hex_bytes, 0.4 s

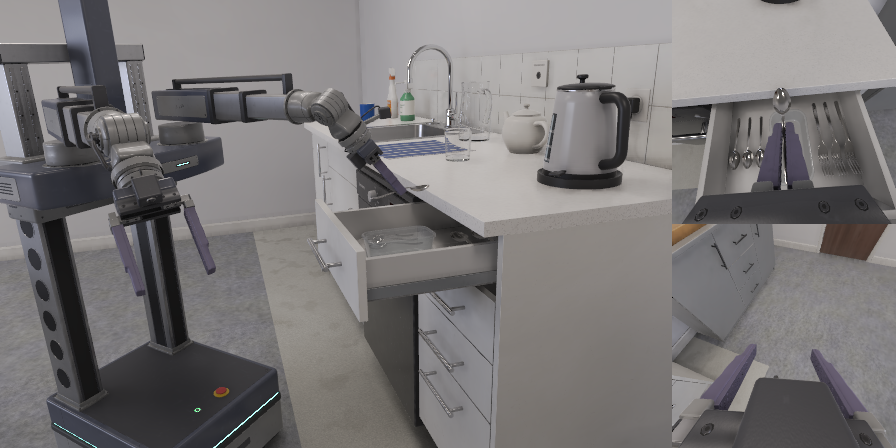R -224 246 620, 40 70 -59, -87 8 -49, 80. L 127 264 1118, 61 78 13, 21 0 -98, 5. Camera 428, -2 29 96, 100 6 0

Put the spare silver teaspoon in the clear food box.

80080180080080080000077C8597F980776E803FF2
